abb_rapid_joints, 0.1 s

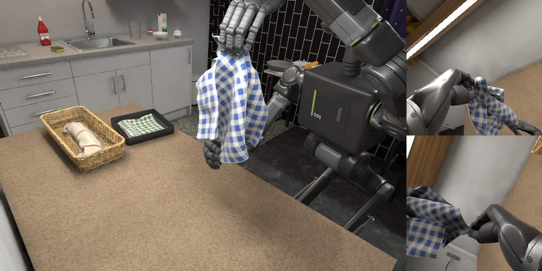R joints 41 5 -37 99 -26 -23 145, 611 63 214, 41 86 31, 90 -43 2, 0, tips 15 39 125, 21 49 125, 4 47 126, -13 47 122, -28 49 110. L joints 134 10 -75 56 61 -99 59, 614 87 491, 30 0 -95, -90 -34 -28, 0, tips 17 -52 123, 21 -69 125, 4 -62 125, -12 -62 121, -28 -64 110. Torso joints 196. Base. Camera 937 552 603, -42 -76 -50, -88 47 4
T_ROB_R: MoveAbsJ [41.0,5.2,-37.5,98.7,-26.1,-23.2,145.4], vmax, fine, tool0;
T_ROB_R: g_MoveTo 0.0;
T_ROB_R: Set_thumb [14.5,39.0,125.4];
T_ROB_R: Set_index [20.6,49.5,125.3];
T_ROB_R: Set_middle [4.3,47.1,125.7];
T_ROB_R: Set_ring [-12.7,46.9,121.7];
T_ROB_R: Set_little [-27.7,48.9,109.6];
T_ROB_L: MoveAbsJ [134.5,10.0,-74.8,56.0,61.2,-98.8,59.3], vmax, fine, tool0;
T_ROB_L: g_MoveTo 0.0;
T_ROB_L: Set_thumb [16.7,-52.1,122.5];
T_ROB_L: Set_index [21.2,-69.3,124.7];
T_ROB_L: Set_middle [3.6,-62.3,125.3];
T_ROB_L: Set_ring [-12.5,-62.4,121.5];
T_ROB_L: Set_little [-27.9,-64.3,109.5];
Set_torso [195.7];
Set_base [0.0,0.0,0.0];

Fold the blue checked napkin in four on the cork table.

T_ROB_R: MoveAbsJ [47.6,12.3,-43.4,103.4,-18.1,-33.4,142.4], vmax, fine, tool0;
T_ROB_R: Set_thumb [16.9,57.3,119.0];
T_ROB_R: Set_index [19.6,38.7,121.8];
T_ROB_R: Set_middle [4.7,42.7,123.1];
T_ROB_R: Set_ring [-12.7,47.1,121.7];
T_ROB_R: Set_little [-27.7,48.8,109.6];
T_ROB_L: MoveAbsJ [135.2,13.9,-75.7,58.7,63.4,-97.9,57.9], vmax, fine, tool0;
T_ROB_L: Set_thumb [16.0,-60.2,118.8];
T_ROB_L: Set_index [21.1,-66.0,124.1];
T_ROB_L: Set_middle [4.0,-58.0,124.0];
T_ROB_L: Set_ring [-12.0,-62.2,121.5];
T_ROB_L: Set_little [-27.9,-64.4,109.5];
Set_base [0.0,-0.1,0.0];
